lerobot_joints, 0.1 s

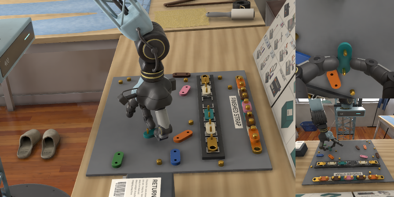R joints 46 47 33 115 -38 34 -105, 599 -168 805, -5 9 -99, -47 88 10, 18, tips 0 -23 158, 30 110 168, 0 19 160, -30 113 167. Torso joints 496. Camera 714 -1305 1512, -10 88 -47, 99 6 -9
{"j1.pos": 46.0, "j2.pos": 46.7, "j3.pos": 33.4, "j4.pos": 115.2, "j5.pos": -37.7, "j6.pos": 33.9, "j7.pos": -105.3, "grip.pos": 12, "thumb_x.pos": 0.0, "thumb_y.pos": -22.7, "thumb_z.pos": 157.7, "index_x.pos": 30.3, "index_y.pos": 110.5, "index_z.pos": 168.0, "middle_x.pos": 0.0, "middle_y.pos": 19.1, "middle_z.pos": 159.8, "ring_x.pos": -30.3, "ring_y.pos": 112.9, "ring_z.pos": 166.9, "t1.pos": 496.2}

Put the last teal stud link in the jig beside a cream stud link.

{"j1.pos": 45.4, "j2.pos": 47.0, "j3.pos": 37.3, "j4.pos": 113.0, "j5.pos": -37.9, "j6.pos": 38.8, "j7.pos": -111.4, "grip.pos": 2, "thumb_x.pos": 0.0, "thumb_y.pos": -17.7, "thumb_z.pos": 155.4, "index_x.pos": 30.3, "index_y.pos": 102.5, "index_z.pos": 173.0, "middle_x.pos": 0.0, "middle_y.pos": 11.1, "middle_z.pos": 156.8, "ring_x.pos": -30.3, "ring_y.pos": 108.9, "ring_z.pos": 169.9, "t1.pos": 496.0}
